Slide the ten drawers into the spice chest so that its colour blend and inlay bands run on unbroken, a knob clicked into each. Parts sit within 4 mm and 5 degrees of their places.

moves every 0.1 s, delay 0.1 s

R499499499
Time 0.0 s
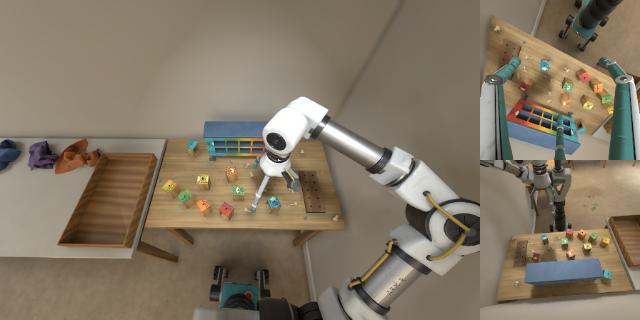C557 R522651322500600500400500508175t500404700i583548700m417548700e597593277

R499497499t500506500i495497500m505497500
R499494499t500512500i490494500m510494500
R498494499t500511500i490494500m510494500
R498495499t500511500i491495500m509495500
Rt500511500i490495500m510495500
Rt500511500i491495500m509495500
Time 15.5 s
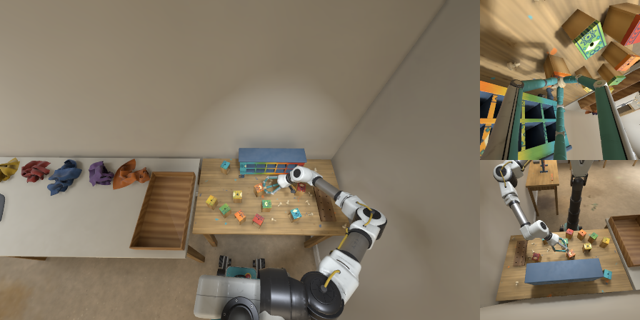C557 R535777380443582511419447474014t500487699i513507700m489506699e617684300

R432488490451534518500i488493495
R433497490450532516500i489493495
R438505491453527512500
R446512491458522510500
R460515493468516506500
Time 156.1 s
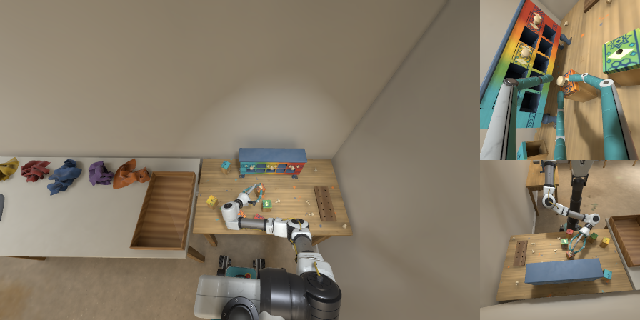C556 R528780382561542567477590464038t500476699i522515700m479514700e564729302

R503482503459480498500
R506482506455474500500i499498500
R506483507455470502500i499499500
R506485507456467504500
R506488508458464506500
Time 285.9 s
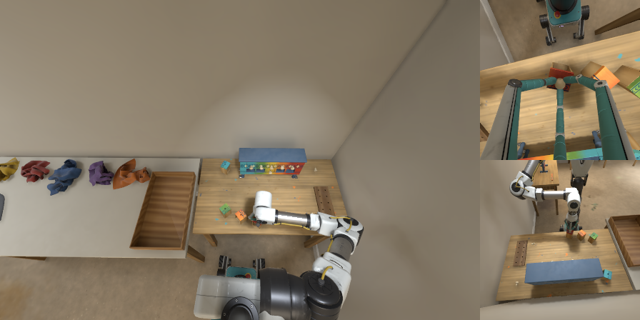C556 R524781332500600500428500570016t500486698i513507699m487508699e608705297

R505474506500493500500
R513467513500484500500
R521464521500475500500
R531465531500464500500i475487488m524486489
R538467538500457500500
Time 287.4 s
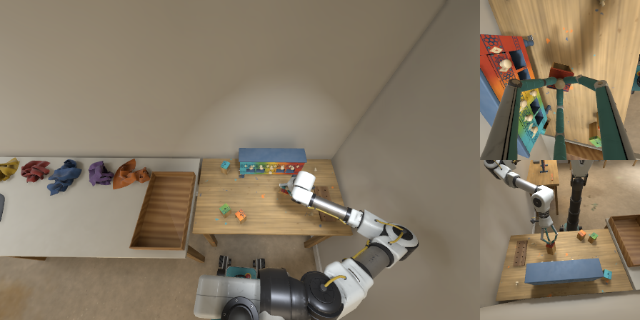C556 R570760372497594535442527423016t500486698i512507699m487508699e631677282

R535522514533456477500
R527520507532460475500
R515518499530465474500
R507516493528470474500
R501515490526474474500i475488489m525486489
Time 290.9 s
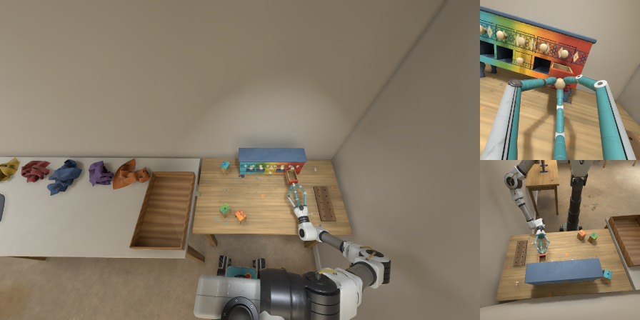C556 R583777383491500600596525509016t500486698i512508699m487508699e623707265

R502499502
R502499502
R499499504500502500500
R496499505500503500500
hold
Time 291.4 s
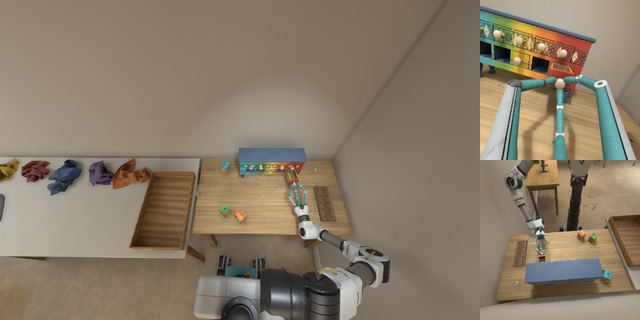C556 R584777385491500600596526509016t500486698i512508699m487508699e623708266

hold
R499498500
hold
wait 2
R495498504500503500500
R492499510500506500500
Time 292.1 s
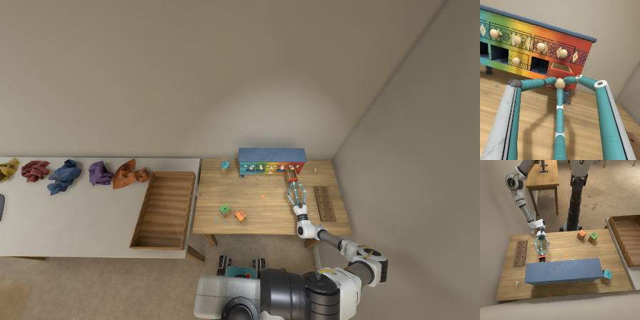C556 R584777386493501600596526507016t500486698i512508699m487508699e622709266

R489499521500507500500
R490500529500507500500
R493499536500505500500
R495499537500504500500
R497499532
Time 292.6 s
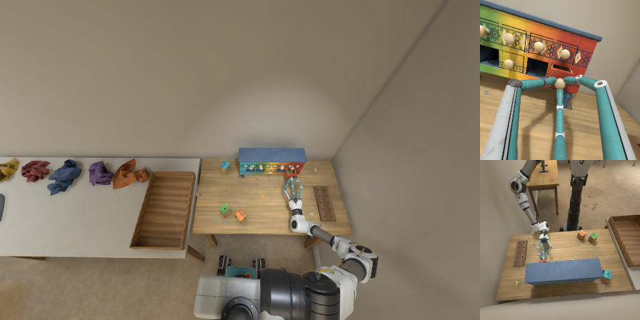C556 R581778395502501600597526498016t500486698i512508699m487508699e616714271

R498499524
R500498516
R500498509
R499498505
hold
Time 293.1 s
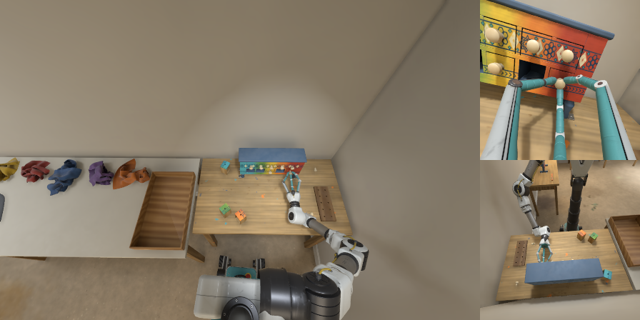C556 R581778406503501600597526497016t500486698i512508699m487508699e612717276

Rt499515495m526488489
hold
hold
R499499499
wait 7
Rt500511497i482491493m519491493
Rt500503499i495497498m506497498
Rt500499500i501500500m499500500
Rt500499500i501501500m499501500
Rt500498500i501501500m499501500
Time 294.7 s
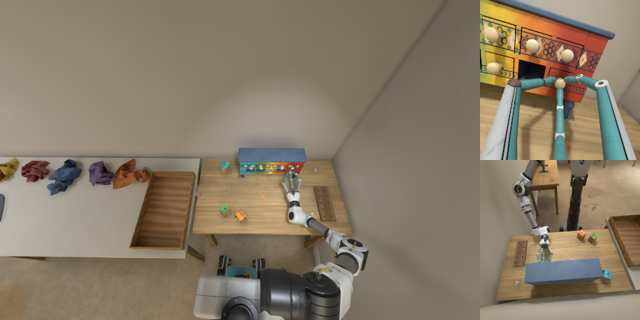C556 R581778406503501600597526496021t500484698i514509699m485509699e611717277

Rt500498500i501501500m498501500
Rt500495500i505503500m496502500
Rt500495501m495502500
Rt500496501i504502500
hold
R499498499t500499500m499501500
R499498500t500499500
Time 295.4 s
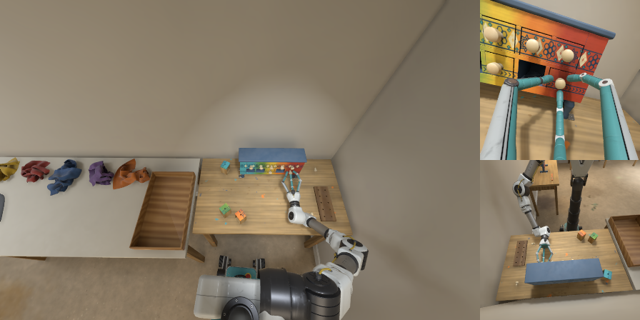C556 R581778406503501600597526496034t500477699i520512699m479512699e611717277

R500499500
R500499497
R500499492499500501500
R501498484496500504500
R504497478493501509500
R509497472487503517500
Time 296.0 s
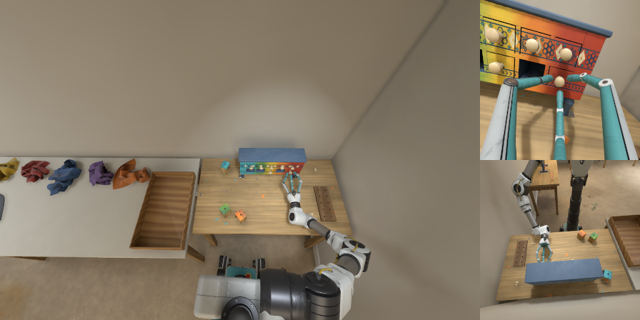C556 R582778403504503600596528496035t500476699i520512699m479512699e613716275

R512497469481507525500
R516495470476512532500
R516496470473516537500e530467476
R517496472473521540500
R518497472473526541500
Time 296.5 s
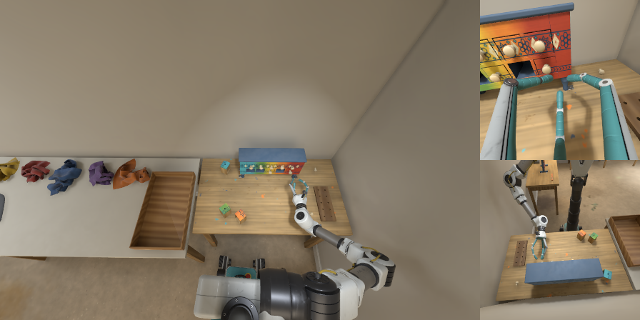C556 R589779391510537592573560468035t500476699i520512699m479512699e625706264

R519498472474531541500
R520499472475534541500
R520500473476536541500
R522501473476537541500
R523501474475538540500
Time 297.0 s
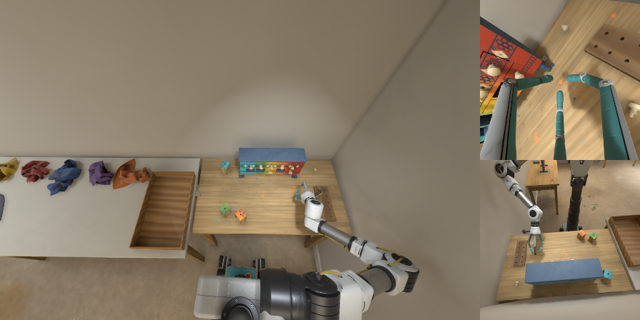C556 R598781378512574566505566425035t500476699i520512699m479512699e633692260

R524501474474539538500
R524502474473539537500
R524502474471538535500
R525503474469537532500
R524503475467535529500
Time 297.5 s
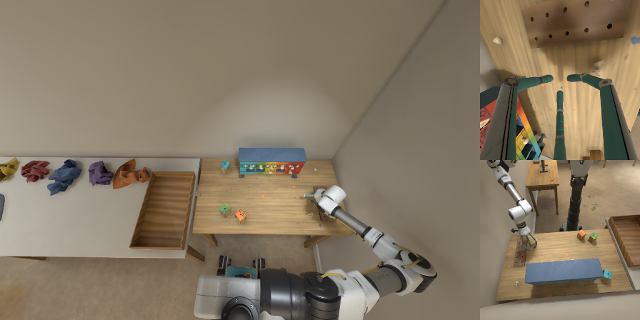C556 R609784365492595530434517427035t500476699i520512699m479512699e637681260

R521506476466531525500
R516507479468527521500
R510510482473520515500
R506511485479514510500
R501510489486508505500
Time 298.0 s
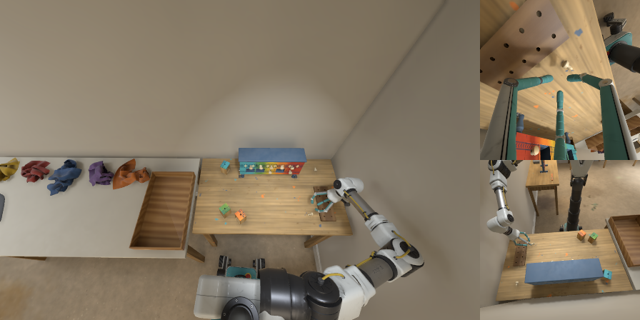C556 R616788353466594495413466464035t500476699i520512699m479512699e633683270

R499508493
R498504496497502500500
hold
R498500499
hold
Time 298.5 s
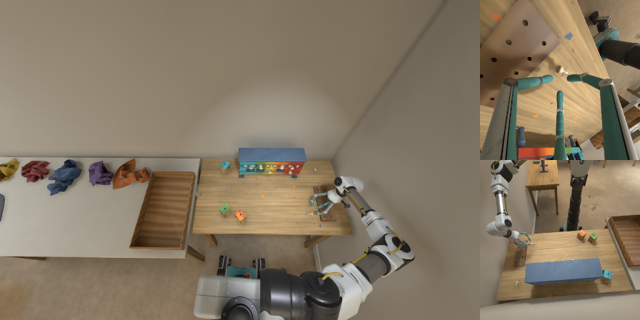C556 R616791351462592489412460473035t500476699i520512699m479512699e630686275

hold
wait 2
R499501498500499500500t500502500i498499500m502499500
R498505496t500503499i496498499m504498499
R497511493500498500500t500509497i488493496m512493496
R497517490500497499500t500501500i499499500m501499500
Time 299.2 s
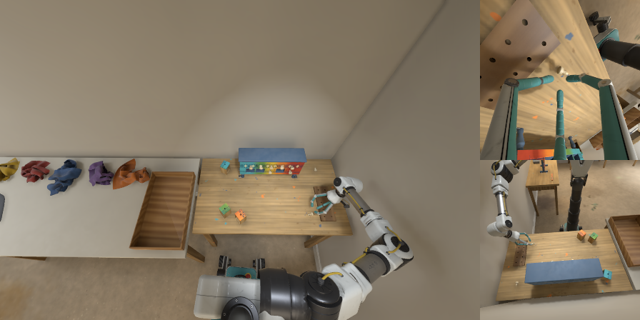C556 R615793350462592488413460472028t500479698i517510698m482510698e630687275

R496520489500496499500t500506499i492495498m508496498
R495521490t500496502i506503503m494503503
R493519493500498500500m495503502e494508505
R492517495i507504502
R494511497
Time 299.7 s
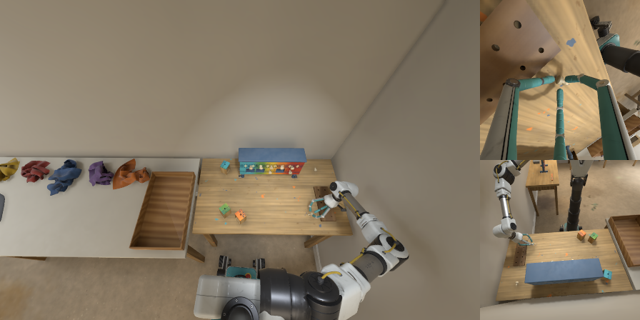C556 R614802347463592486414461469028t500479699i517510700m483510699e629690275

R496507497
R498503498
hold
Rt500498501
hold
Rt500497501
hold
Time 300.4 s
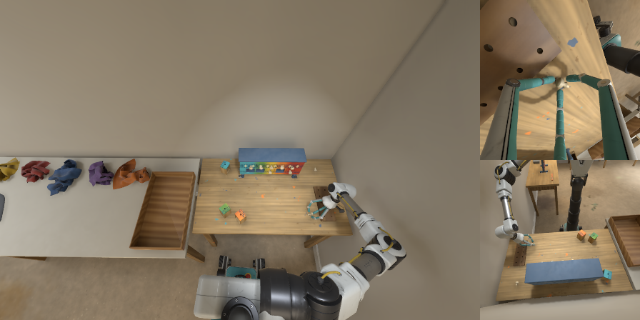C556 R613804346463592487413461469029t500480699i519511700m482511699e628692276

Rt500504501i495497500m504497500
Rt500509501i490494500m509495500
Rt500502500i498499500m502499500
Rt500504499i494496498m506496498
Rt500507497i489493495m511493496
Rm510494496
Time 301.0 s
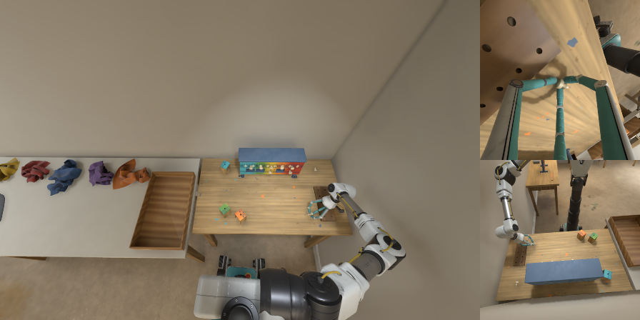C556 R613805346463592486414461469016t500486699i513507699m487507699e628692276

Ri491495497
Rm508495497
hold
Ri495494498m506494498
Rt500506498i497494498m504494498
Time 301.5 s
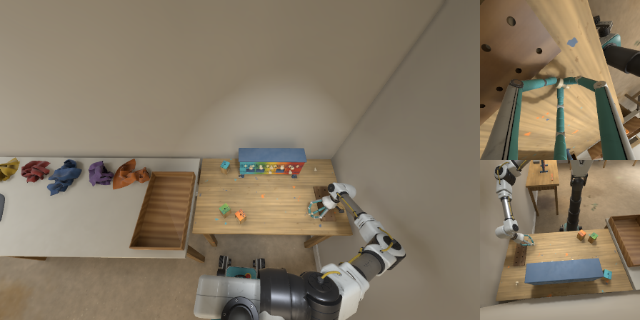C556 R613805346463592486414461469014t500486699i510507699m489507698e628692276

Rt500505499i498495499m502495499
Rt500505498
R500496499
R500492500t500506498i498495499
R500486501499501500500
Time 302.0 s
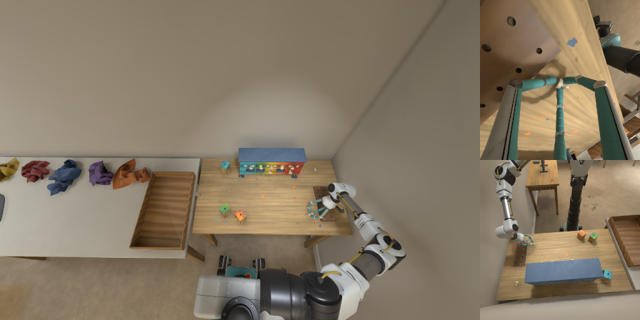C556 R613804346463592486414461469015t500485699i511507699m488507699e628692276

R498480501498504500500
R490473501494511500500
R478468499489518500500
R460465498483527499500
R446464498478535499500
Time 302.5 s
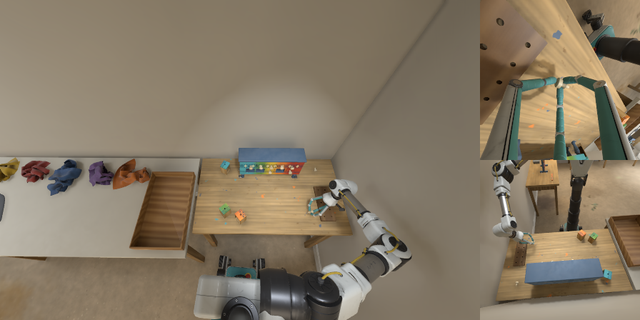C556 R608795347461591484410459485015t500485699i511506699m489507699e629688275

R435465497474540498500t500508498m502495499e499493508
R430467496471543497500t500509497i497494498m503494498e497495511
R428469495469543496500i496493498m504493498e495498514
R427472495467543495500e492503516
R428475495466542495500t500508498e490504518
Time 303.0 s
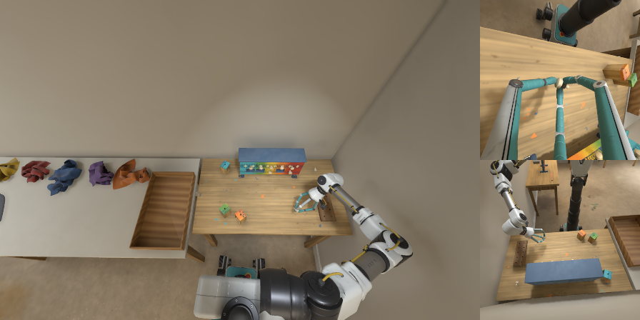C556 R580781345453584475420471553014t500485699i511506699m489506698e630685278

R427479495466541494500e488505521
R427483495465540492500
R427486495464539491500
R427490495463538490500
R427493495462537489500
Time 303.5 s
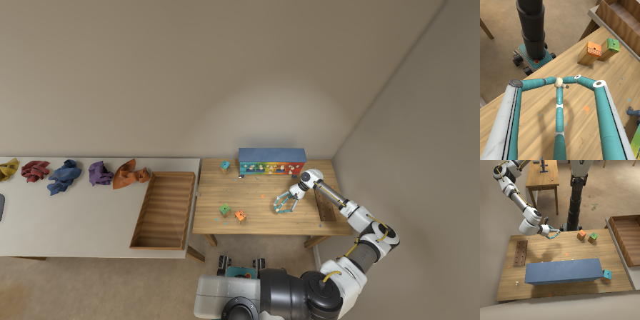C556 R549772343443575465466517592014t500485699i511505699m489506698e625688287

R427496495462536488500
R428499496461535487500e472512529
R428502495461533486500e470512529
R430505495461531486500e467513529
R437509496465527487500
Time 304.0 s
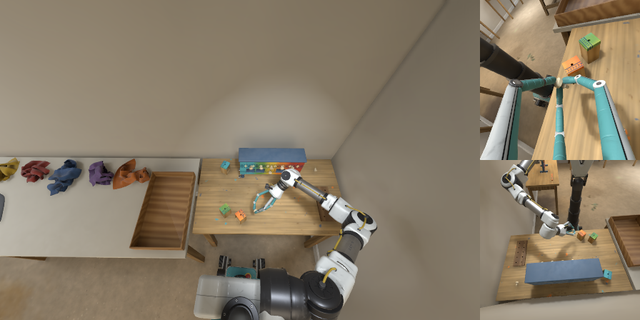C556 R517771341436563457519568571014t500485699i511505699m489506698e613693299

R447511497470523489500
R462514496478516491500
R475514497486510494500
R487512498493505497500t500506498i499496499m501496499
R494508499
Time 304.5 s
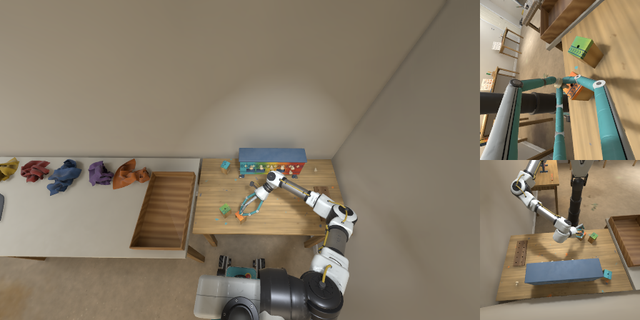C557 R499776339432556452545583533014t500485699i511505699m489506698e601699307

R498504499t500507497
Rt500508497
hold
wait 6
R499500499
R499502499500501499500
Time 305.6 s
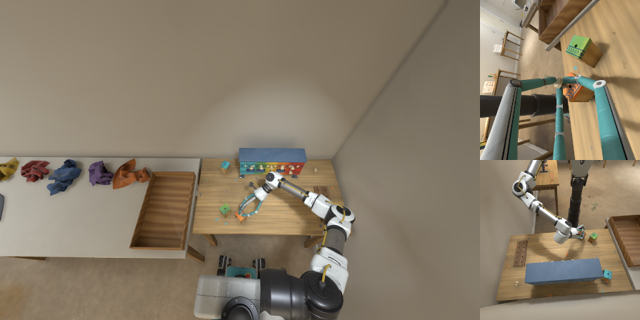C557 R498778339432555452545583532015t500485699i511506699m488506699e600701307

R499503499499501499500
R498503498
R498503498
R497503498
R497503498
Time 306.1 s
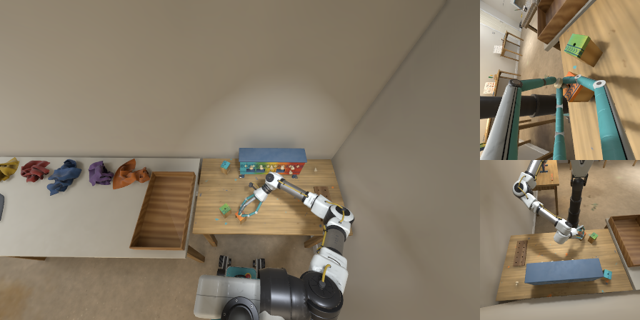C557 R498780339432555452546583531015t500485699i511506699m488506699e599701307

R496502498
R496502498
R497501497
R498502498498500502500
R501502500495500507500
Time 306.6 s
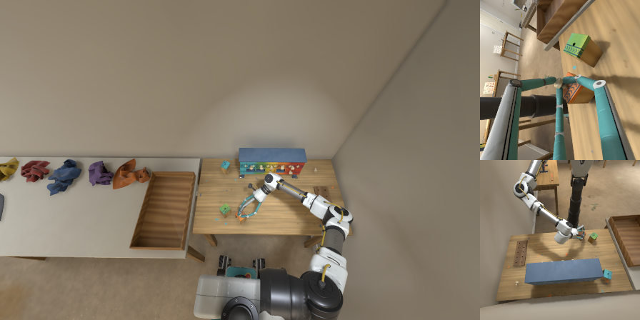C557 R497781338432555452546583531015t500485699i511506699m488506699e599702307

R503504502492500511500
R505506503490500514500
R503505502491500513500
R502504501
R500502499498500504500
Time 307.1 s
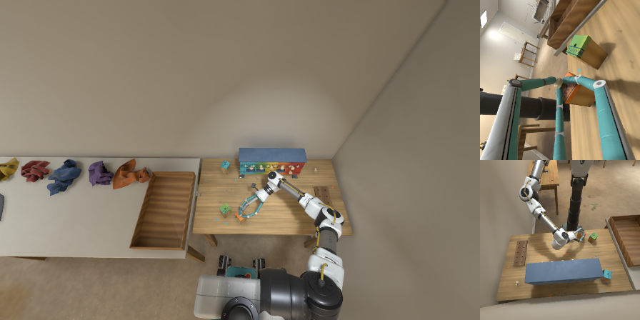C557 R498782339424537447532593520015t500485699i511506699m488506699e592708307

R499501499
Rt500507498i499496499m502496499
hold
hold
Rt500503499i500498499m501498499
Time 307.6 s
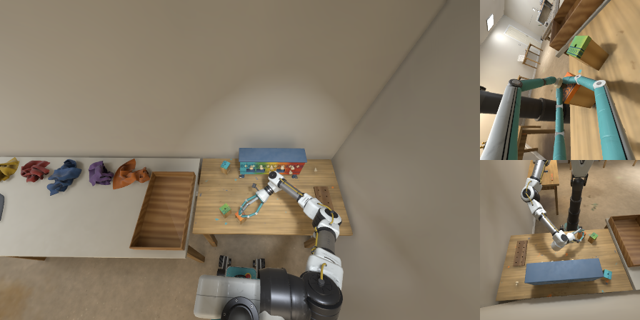C557 R498782339423535446530594519015t500484699i511506699m488506698e590710307

Rt500501500i500501500m500501500
Rt500499500i501501500m499501500
Rt500499500i502501500m498501500
Rt500498499i503501500m498501500
Ri503501500m497501500
Rt500494500i507504500m494504500
Rt500495501i506504501m494504501
Rt500497501i505505501m495504501
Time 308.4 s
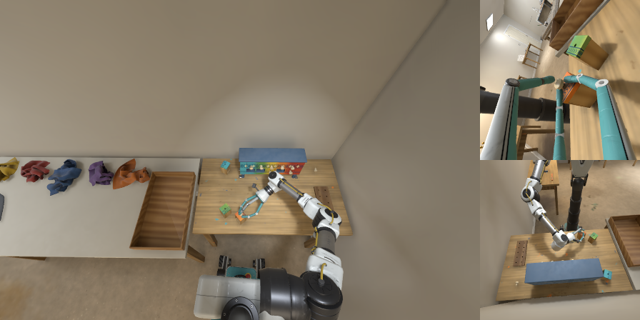C557 R498782339423535447530593519025t500479698i516507698m484508698e590710307

Ri504505501m496504501
Ri504505501m496505501
Ri504506501
Ri504506502m497505502
R500500499i504506502
Ri503506501m498506501
R500499498m498506501
R501499499i501506501
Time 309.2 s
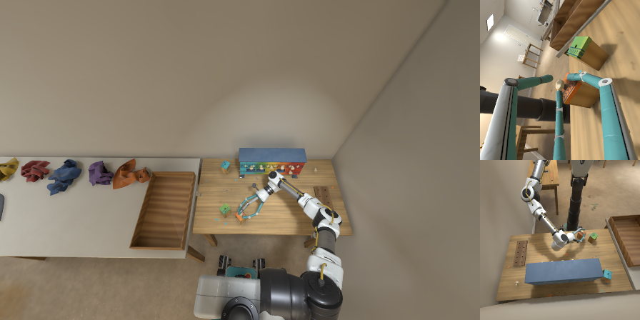C557 R498782339423535447529594520035t500476699i523511700m479511700e591710308

R502498500i500506501
R505497502501500499500i499505501m498505501
R507495504503499499500i498504500
R508490505510497498500i497503500e513487501
R507483504518494497500m500503500e522479500
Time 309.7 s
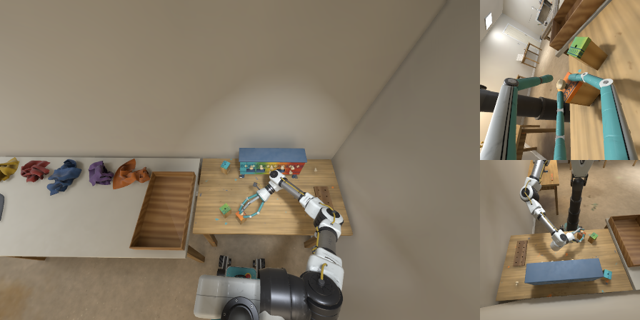C557 R500781340424537447530593522039t500476699i522515700m478514700e592709307

R503476501528489495500i499498499m501500499
R497471497536484493500i500496499m501497499
R492471494542478490500m501496499
R490473493543474489500i500498500m501497500
R488479493542471487500
